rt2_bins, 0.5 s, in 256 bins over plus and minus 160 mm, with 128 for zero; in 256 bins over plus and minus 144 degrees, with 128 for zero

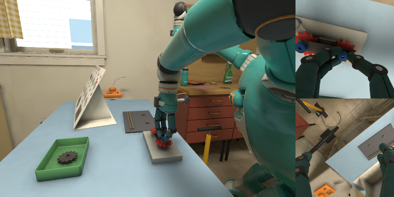R 478 -167 341, 0 0 -100, 0 100 0, 126, tips 0 -75 146, 12 74 147, -12 74 147. L 383 291 74, 1 0 -100, -71 70 0, 8, tips 0 12 146, 12 -13 146, -12 -13 146. Base. Camera 253 725 318, 40 -88 -26, -91 -42 3

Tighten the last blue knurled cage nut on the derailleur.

0 128 128 128 128 128 128 0 128 128 128 128 128 128 128 128 128 128 127 128 128 128 141 232 128 140 133 128 119 131 128 119 131 128 128 128
